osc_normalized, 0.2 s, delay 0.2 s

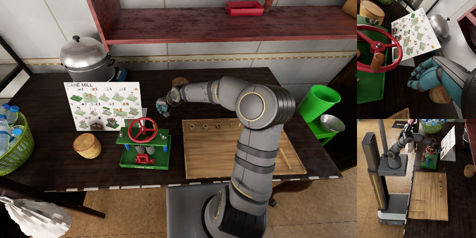R 513 194 958, 1 0 -100, 72 69 0, 13, tips 13 26 105, 18 51 105, 3 54 105. Base. Camera 15 154 1543, 61 -4 -79, -7 -100 0

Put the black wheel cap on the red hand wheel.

[-0.134, 0.191, -0.009, -0.002, -0.012, 0.140, 1.00, 0.000, 0.000, 0.000, 0.000, 0.000, 0.000, 0.000, 0.000, 0.000, 0.000, 0.000, 0.000]
